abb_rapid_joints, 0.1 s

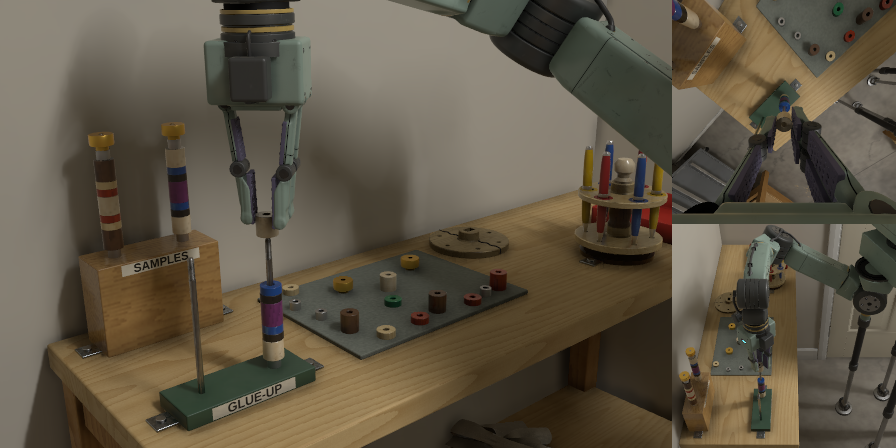R joints 37 116 -73 94 118 -103 -46, 680 135 182, 0 0 -100, -94 -34 0, 18. Torso joints 602. Camera 314 702 374, 44 -85 -30, -89 -45 -2
MoveAbsJ [36.9,116.0,-73.0,93.9,117.8,-103.1,-45.8], vmax, fine, tool0;
g_MoveTo 18.4;
Set_torso [602.2];

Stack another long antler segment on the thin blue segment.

MoveAbsJ [37.1,115.2,-73.4,95.0,117.2,-102.5,-45.4], vmax, fine, tool0;
g_MoveTo 0.4;
